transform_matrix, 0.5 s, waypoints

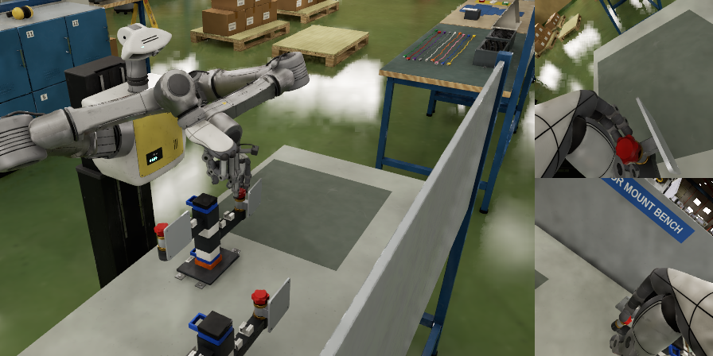R 564 -279 357, 0 0 -100, 100 0 0, 11, tips 15 32 134, 17 70 135, 7 47 80, -11 44 71. L 441 -24 159, 6 -19 -98, 26 -94 20, 38, tips 14 -23 134, 27 -77 135, 7 -78 136, -11 -47 60. Base. Camera 1157 -1096 940, -44 75 -50, 86 51 1
right matrix: -0.001 1.000 -0.004 0.564 1.000 0.001 0.000 -0.279 0.000 -0.004 -1.000 0.357; gripper: 0.011; thumb: 0.015 0.032 0.134; index: 0.017 0.070 0.135; middle: 0.007 0.047 0.080; ring: -0.011 0.044 0.071
left matrix: 0.963 0.262 0.056 0.441 0.268 -0.945 -0.188 -0.024 0.004 0.196 -0.981 0.159; gripper: 0.038; thumb: 0.014 -0.023 0.134; index: 0.027 -0.077 0.135; middle: 0.007 -0.078 0.136; ring: -0.011 -0.047 0.060
base: 0.000 0.000 0.000

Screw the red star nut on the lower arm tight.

right matrix: -0.002 1.000 -0.004 0.564 1.000 0.002 0.001 -0.279 0.001 -0.004 -1.000 0.356; gripper: 0.010; thumb: 0.016 0.032 0.134; index: 0.017 0.069 0.135; middle: 0.007 0.046 0.080
left matrix: 0.333 0.906 0.262 0.439 0.943 -0.320 -0.092 -0.026 0.000 0.277 -0.961 0.158; gripper: 0.045; thumb: 0.013 -0.020 0.134; index: 0.026 -0.081 0.135; middle: 0.006 -0.082 0.136; ring: -0.011 -0.044 0.069
